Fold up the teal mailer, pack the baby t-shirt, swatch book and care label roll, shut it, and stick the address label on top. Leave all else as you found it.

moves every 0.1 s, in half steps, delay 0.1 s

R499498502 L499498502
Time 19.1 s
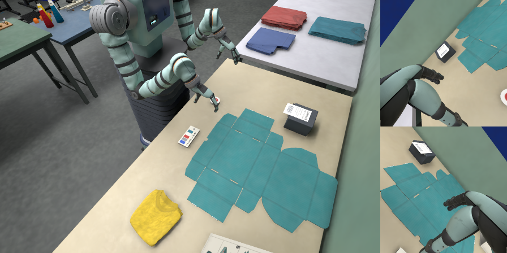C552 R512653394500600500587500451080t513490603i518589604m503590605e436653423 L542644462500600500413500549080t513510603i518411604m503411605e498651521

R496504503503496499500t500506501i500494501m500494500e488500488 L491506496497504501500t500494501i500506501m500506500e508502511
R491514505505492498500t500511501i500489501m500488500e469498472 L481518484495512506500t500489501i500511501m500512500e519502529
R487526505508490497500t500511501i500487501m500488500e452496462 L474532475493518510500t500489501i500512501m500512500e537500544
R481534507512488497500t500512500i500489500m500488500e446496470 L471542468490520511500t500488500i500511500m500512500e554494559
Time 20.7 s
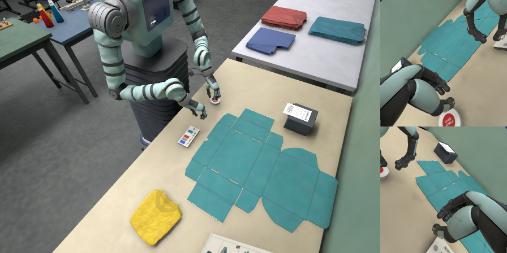C552 R504682404505599509594498466014t513529602i518552604m504558604e410654425 L523681436493599491431501572014t513471602i518447604m504443604e511649531

hold
Rt500498500 L499496502i500498500
hold
hold
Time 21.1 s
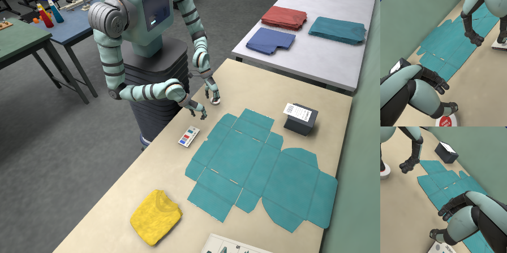C552 R504683405505599509594498466027t512519604i518560605m503559605e410654425 L522683434494599491431502572027t513481604i518441605m504441605e511649529

hold
R496494503 L498494504
hold
R499494502
hold
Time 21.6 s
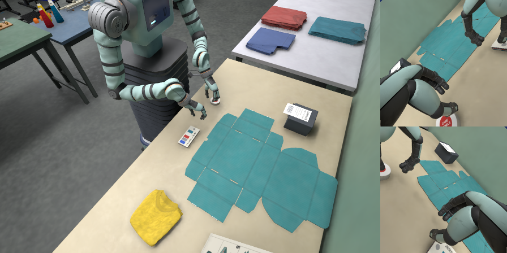C552 R504682405505599509594498466028t512519604i518560605m503559605e409654425 L522682435494599491431502572028t513481604i518440605m504441605e511649530

hold
R501532503 L500532500
R501564503 L502564501500498500500
R497562496 L506562507
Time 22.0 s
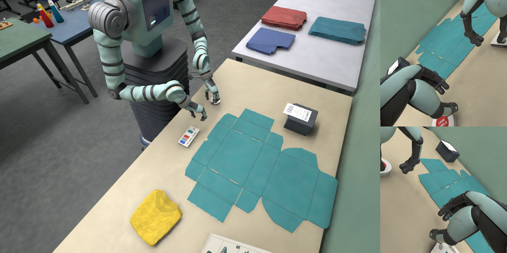C552 R504688405505599509594498466028t512519604i518560605m503559605e409654425 L522688434494599492431502572028t513481604i518440605m504441605e510649530

R492546489 L508546515
R486526482 L512524521
R482506476500502500500 L516506527e514496527
R478498467500504500500 L521498536e518496533
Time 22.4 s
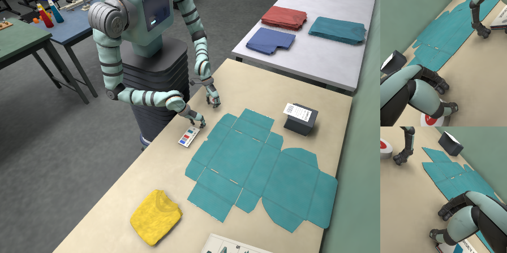C552 R502697402505599509594498466028t512519604i518560605m503559605e407653424 L524697438494599492430502572028t513481604i518440605m504441605e510649532

R473496459500506500500 L526498543e516496541
R468496450498506499500 L530498549e519494549
R465496442498508499500 L534496556e521490554
R462498440500510500500 L538498560e520486556
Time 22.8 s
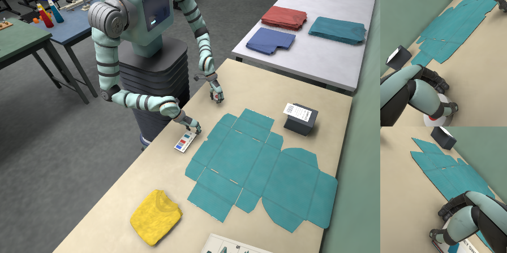C552 R497697393506599508593498463028t512519604i518560605m503560605e403651420 L530697446494599491430502572028t513481604i518440605m504441605e515648541

R459498441500510500500 L538498560e520484556
R459496441500508500500 L537496562e520482556
R459496441500508500500 L535496561e518478555
R457496442500508500500 L536498559e517476552
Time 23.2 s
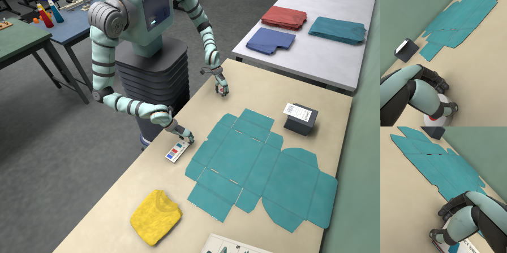C552 R488697380507599508590498456028t512519604i518560605m503560605e397648414 L538697459494599491430502572028t513481604i518440605m504441605e519645554

R456496444498508499500 L537498557e517476548
R456498444498510499500 L528498544e513480537
R456496444500510500500 L518494528
R453498445499508502500 L505480509
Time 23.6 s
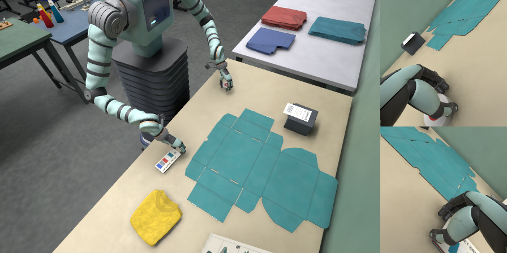C552 R478697365508599508586497449028t512519604i518560605m503560605e392644409 L546697471494599491430502572028t513481604i518440605m504441605e523640564

R450498446499508502500 L493460492
R450496446500510500500 L489434486
R452496447500510500500 L489420486
R449498449500508500500e485484489 L493446492
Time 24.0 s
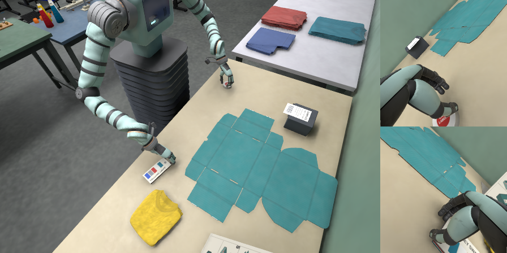C552 R467697353508599508583498444028t512519604i518560605m504560605e387639404 L545686470494599491430502572028t513481604i518440605m504441605e524638565

R449498449498508499500
R450496452497508501500
R451496455499508502500
R461496466500508500500 L499496502
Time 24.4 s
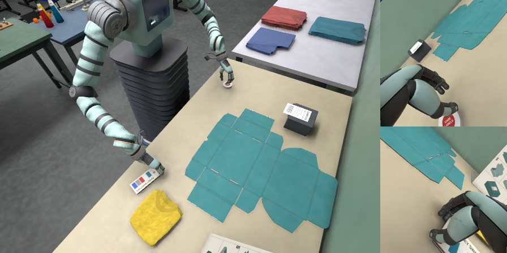C552 R456697341508599507579498439028t512519604i518560605m504560605e383634401 L545682469494599491430502572028t513481604i518440605m504441605e526637564

R473496476
R487496490
R496496498
hold
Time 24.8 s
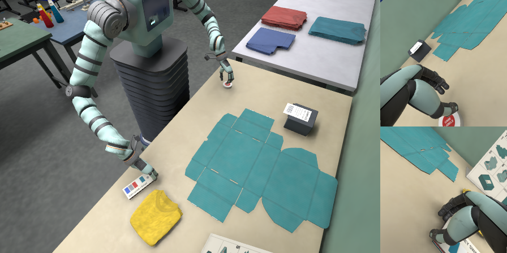C552 R451697337509599507577498437028t512519604i518560605m503560605e382632399 L545682469494599492430502572028t513481604i518440605m504441605e526637564

hold
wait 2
R506480507
R512458512
R514432513
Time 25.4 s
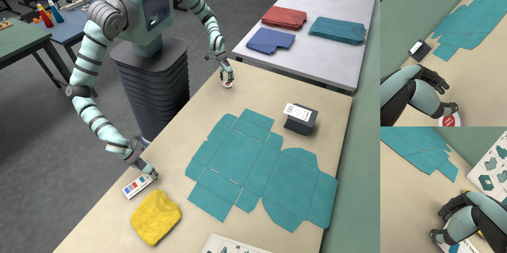C552 R451696337508599507577498437028t512519604i518560605m503560605e381632399 L545682469494599492430502572028t513481604i518440605m504441605e526637564

R517418515t500497500i500503500m500503500 L502498501t500497500i500502500m500503500
R537442524t500491500i500508500m500509500 L512498493500498504500t500495500i500504500m500505500
R562476533501498503500t500486500i500513500m500514500e529518494 L526498483499498511500i500504500m500505500
R585490540502498505500t500483500i500516500m500516500e552534493 L540500477499498517500t500496500i500505500m500505500
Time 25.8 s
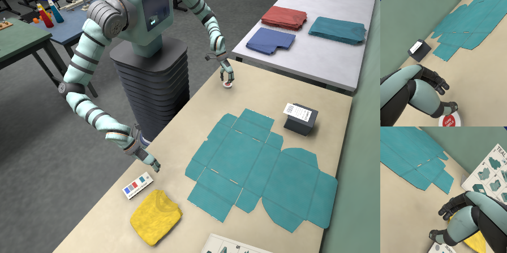C552 R457682341508599506577497437034t512516604i518563605m503563605e379628397 L546682468493599492430501571024t513479604i518442605m504443605e527637563

R601490548502498505500t500483500i500518500m500517500 L549498472498498519500t500496500i500505500m500505500
R609490551501496503500t501483499i500515499m500517500 L550498473497498516500i500505500m500505500
R606488552501496503500 L550498477498496514500t499496500i500505500m500505500
R605488554501498503500i500505499 L551496480498496514500t499496500i500505500m500505500
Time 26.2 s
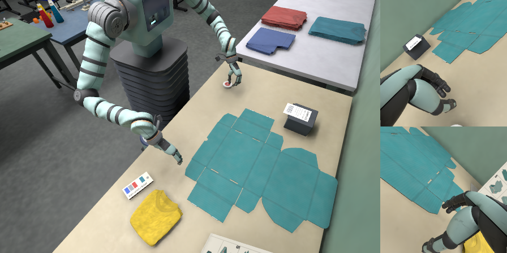C552 R478680350504600507579501438076t512496604i518584606m503584606e392635395 L555682462480597490429492570013t513474604i518448605m504449605e533633556

R603488553500498504500 L551496480496498514500t500496500i500505500m500505500
R603488553500496504500 L551496482495498511500t500496500i500505500m500505500
R605488554501496503500 L552496484494496508500t500496500i500505500m500505500
R603488553501496503500 L553496485494496508500t500496500i500505500
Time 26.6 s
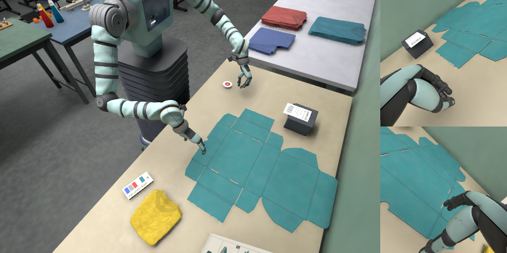C552 R501679361501600508580504440080t513490603i518588604m503590605e412641394 L567682457470594488429486569003t513470604i518454606m504455606e539629548

R604486556501496503500 L553494485495498506500t500495500
R603486557501498503500 L552492487493496506500t500497500
R600488556500498504500 L552492489493496506500t501491497i499507497m500503498
R602488557500496504500 L553490492494496504500t502484493i499512495m500505497
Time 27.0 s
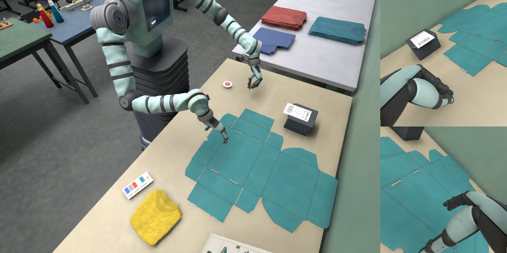C552 R525677373498600509581507442080t513490603i518588605m503590605e435643396 L579682453464592482428485568000t513466605i518457606m504458606e542626540

R601486558501496503500 L553488492492496503500t501488495i499509496m500504498
R599486558501498503500 L552486493491496500500t501496499i499503499m500501500
R598488559501498503500 L549484494489496499500t501498500i498502499
R599488562501496503500e601442525 L551480495490496498500t501498499i499502499
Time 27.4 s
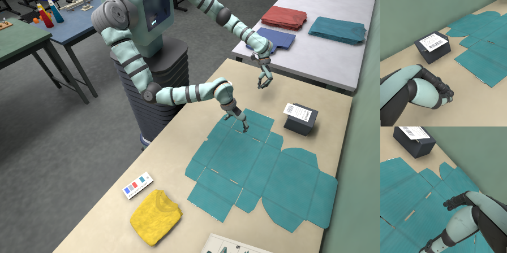C552 R545675384494599509582510443080t513490603i518588605m503590605e458637402 L589680451462589477427486567000t512463604i519459605m503460605e544622532

R597486561e599428524 L548478496490496498500m500500499
R585488553500498500500e594428535 L540478499490496498500
R570490544501498503500 L532478502491496496500i500503499
R540492528 L517484501t500497499
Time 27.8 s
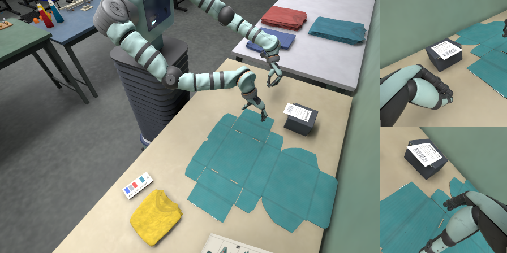C552 R570673399490599509583513445080t513490603i518588605m503590605e479623409 L602676449463587468425493566000t512465604i518457605m503459605e546618524

hold
hold
hold
hold
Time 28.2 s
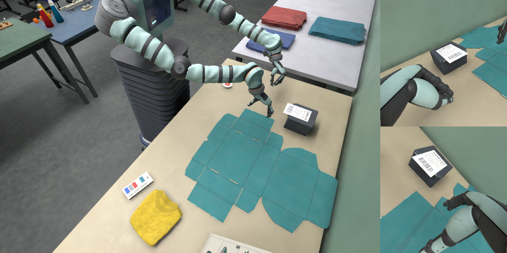C552 R575672402489599510583514446080t513490603i518588605m503590605e486617413 L605674449465587466424495565000t512465604i518458605m503459604e546616522

hold
R494496499 L493494501498500499500
R494496499
hold
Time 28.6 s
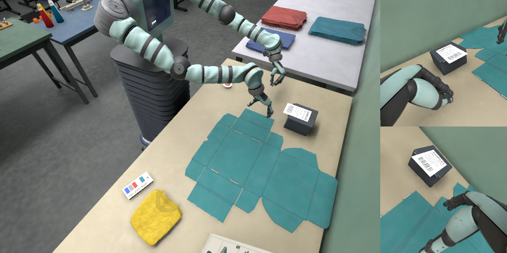C552 R575672402490599510583514446080t513490603i518588605m503590605e485618413 L605674449465587466424495565000t512465604i518458605m503459604e546617523

hold
L496496500 B500499500
B498493498
B494481495
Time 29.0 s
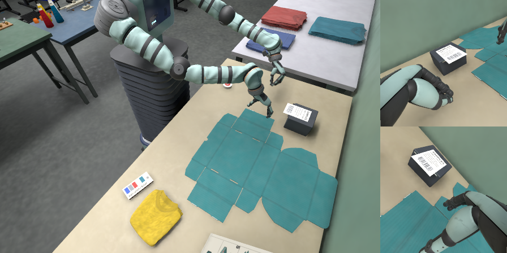C552 R575672402490599510583514446080t513490603i518588605m503590605e485618413 L604674449465587465424496565000t512465604i518458605m503459604e546617523

B490468493
B487457491
B484449488
R491496496 B482444487
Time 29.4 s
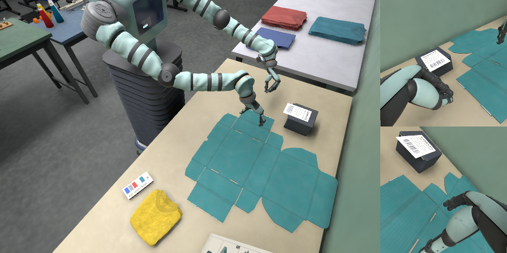C552 R561672387490599510581514444080t513490603i518588605m503590605e473618402 L592675434464587466426496567000t512465604i518458605m503459604e537617512

B482444487
B484447488
B486454489
B489464492
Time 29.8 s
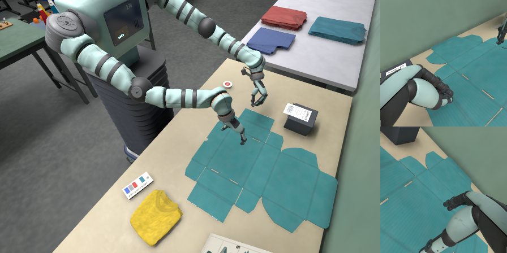C552 R539672367491599511580514441080t513490603i518588605m503590605e451618384 L572674413463587467428496570000t512465604i518458605m503459604e519617491

B492476494
B496488497
hold
hold
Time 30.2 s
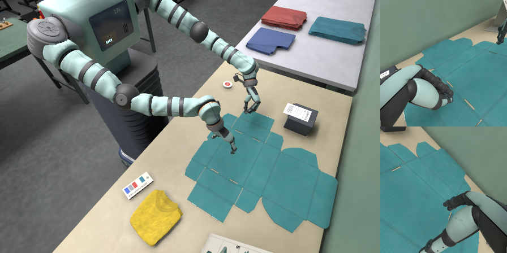C552 R528672357491599511578514440080t513490603i518588605m503590605e441617376 L561674402463587468430496571000t512465604i518458605m503459604e510617481

hold
hold
hold
hold
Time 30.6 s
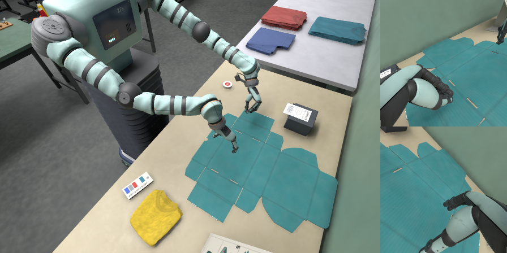C552 R529673358490599510578514439080t513490603i518588605m503590605e441618376 L563674403462587468430496571000t512465604i518458605m503459604e510617481

Lt501497499
hold
hold
hold
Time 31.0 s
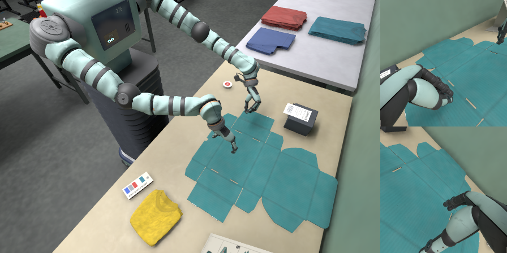C552 R529672357491599511578514439080t513490603i518588605m503590605e441618376 L562674403462587468430496571000t512465604i518458605m503459604e510617481

hold
R496494500e501504498 Le504504502
Re500512496 L495494502e505512509
R496496500e501520494 Le507518512
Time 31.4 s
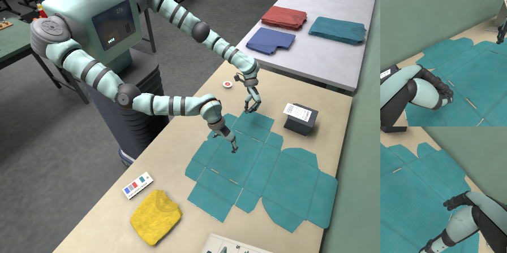C552 R529672358491599511578514440080t513490603i518588605m503590605e441618375 L562674403462587468430496571000t512465604i518458605m503459604e510617482

Re501522494 L497492501e509520513
Re502528492 Le511524514
Re502532492 L497492501e515526516
R496494500e502536490 Le515528516
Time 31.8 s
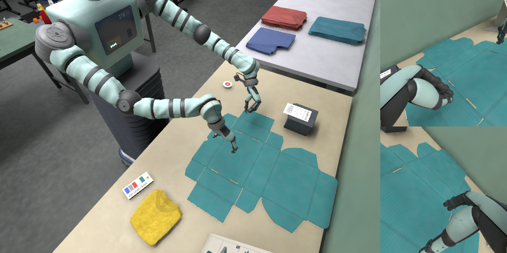C552 R529672358491599511578514440080t513490603i518588605m503590605e440624374 L562674403462587468430496571000t512465604i518458605m503459604e512622486

Re505538489 Le517530517
Re507540490 Le519532516
Re509542491 Le520532514
Re511542492 Le518530513
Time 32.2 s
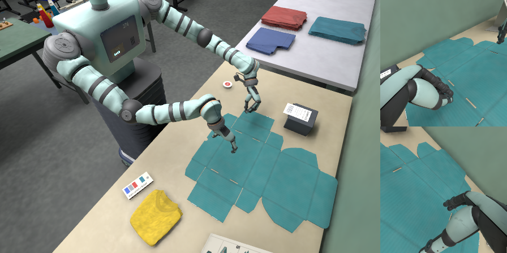C552 R529672358491599511578514440080t513490603i518588605m503590605e440634372 L562674403463587468429496571000t512465604i518458605m503459604e516629491

R497494501e512540493 Le519530511
Re514538493 Le520530509
Re516538494 Le519530507
Re516538494 Le519528507
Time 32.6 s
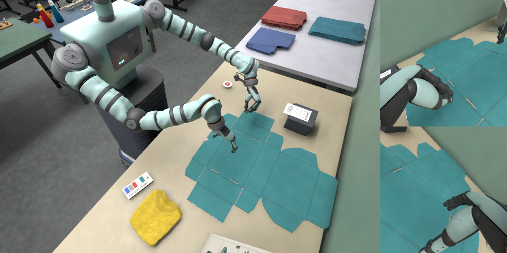C552 R529672358491599511578514440080t513490603i518588605m503590605e442644370 L562674403463587468429496571000t512465604i518458605m503459604e520636495

Re518538495 Le520528505
Re520538496 Le520528505
Re521538497 Le521528503
R497498501e523538498 Le521528503
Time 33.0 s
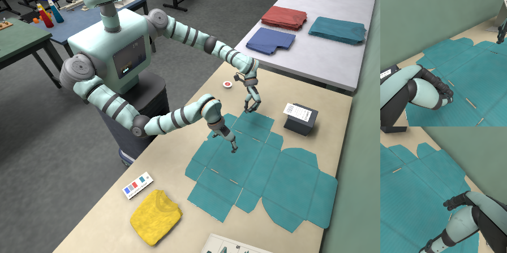C552 R529672358491599511578514439080t513490603i518588605m503590605e445653369 L562674403463587468429496571000t512465604i518458605m503459604e525643497

Re522536499 L497498501e520526500
Re520528500 Le516522499
Re516520499 Le512516497
R496498500e512516499 Le511514496
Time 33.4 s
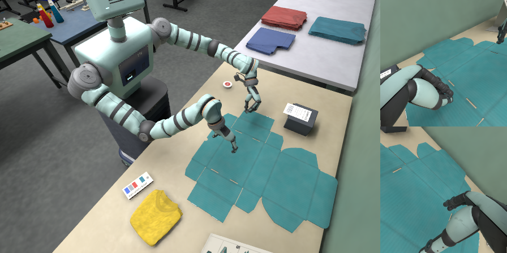C552 R529672358491599511578514440080t513490603i518588605m503590605e449662369 L562674403462587468430496571000t512465604i518458605m503459604e529649499

Re510512498 L497498501
R497500501 L496500498
hold
hold
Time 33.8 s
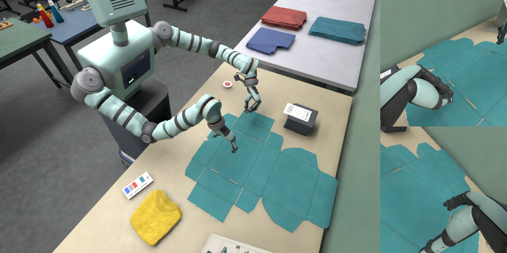C552 R529672358491599511578514439080t513490603i518588605m503590605e451665369 L562674403463587468430496571000t512465604i518458605m503459604e531651499

hold
hold
R523498508493496492500e503488479 L519494483496498500500
R547498518487492485500e505472465 L539490465493494501500
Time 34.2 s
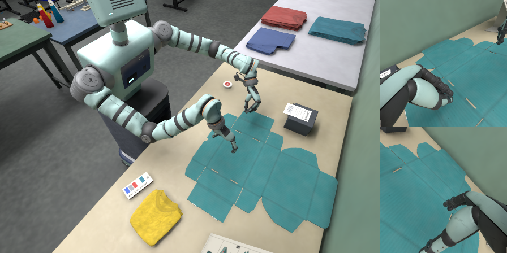C552 R530672358491599510579513440080t513490603i518588605m503590605e451665369 L563674402463587467429496571000t512465604i518458605m503459604e530651499

R554500521485492484500e508462464 L544488459491492500500
R551496519485492484500e509458471 L540486461492494498500
R528496511492494489500e506474483 L522490477
R506496505498498495500
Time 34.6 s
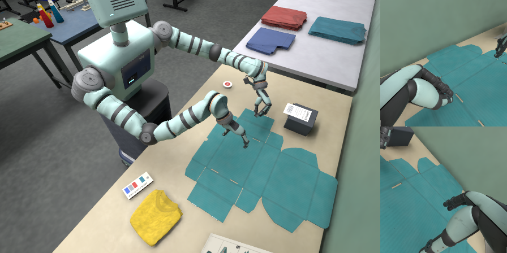C552 R541672362501600499583499444080t513490603i518588605m503590605e453657362 L571672394463585461427499568000t512465604i518458605m503459604e531649489

hold
hold
R496498498
hold
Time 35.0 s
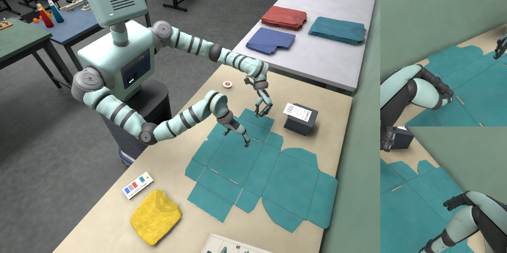C552 R542672362503600498583496444080t513490603i518588605m503590605e453657362 L572671394464585461427500568000t512465604i518458605m503459604e531649488

L499498497
R496500498
hold
hold
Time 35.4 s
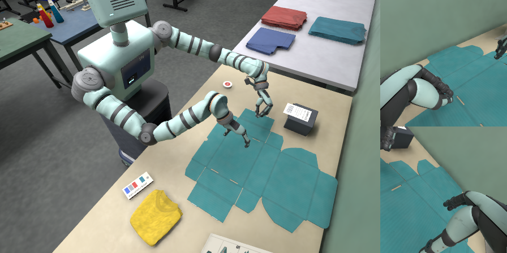C552 R542672362503600498583497444080t513490603i518588605m503590605e453657362 L572672393464585461427500568000t512465604i518458605m503459604e531649487

R497496501
Lt500498499
R497522501 L497522501
R496564500 L497564501
R496592498 L496592498
R498600499 L496598498
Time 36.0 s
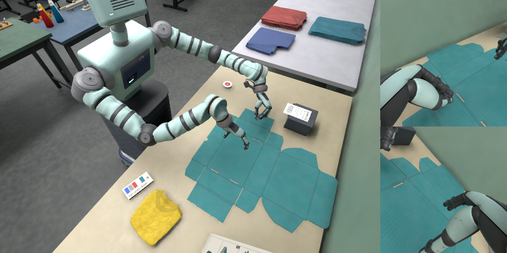C552 R542679362503600498583497444080t513490603i518588605m503590605e451660362 L572679393464585461427500568000t512465604i518458605m503459604e530652487

R497584501 L496582500
R495556502 L496556500
R495528502 L497528501t501497499
R496512500 L496516505
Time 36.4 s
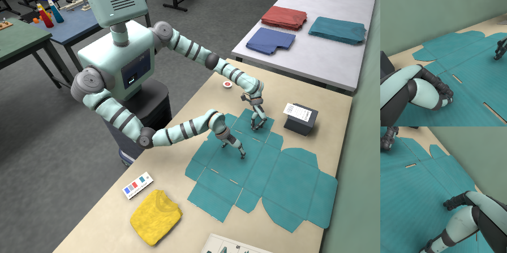C552 R542697362503600498583496444080t513489603i518588605m503590605e448666363 L573696393464584460427501568000t512465604i518458605m503460603e526660485

hold
Rt499499500
Lm500500502
Rm500499501 B496501500
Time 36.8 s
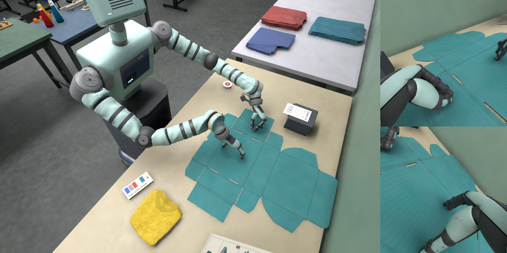C552 R542698362503600498583497444080t513490603i518588605m504591605e448665363 L572696393464584460427501568000t512465604i518458605m503460603e525660484

B486503500
R496512503m500498501 B472506500
B459510499
Rm499496501 B450512499
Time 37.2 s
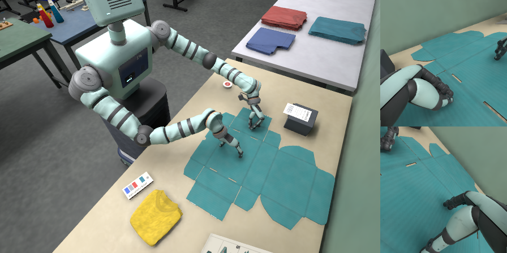C552 R538698365503600499583497444080t512491604i518588605m504592605e444665368 L569697396464585460427501568000t513466604i518458605m504462601e521660489

Rt501497499m499495501 B446512499
Rm500495501 B447512500
Rm500495501 B454511500
Rm500495501 B464508499
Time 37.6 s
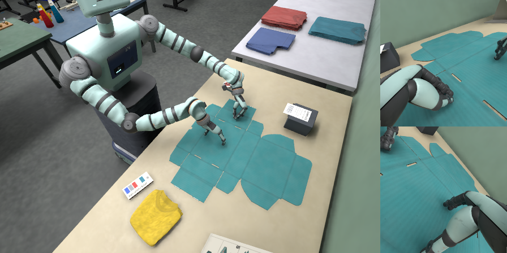C552 R521698384503600498583497444080t511490603i518588605m503591605e427666385 L551696415464585460427501568000t513466604i518458605m504462602e505660506

Rt502499500 B477505499
Rt502499500
hold
Rm501496501
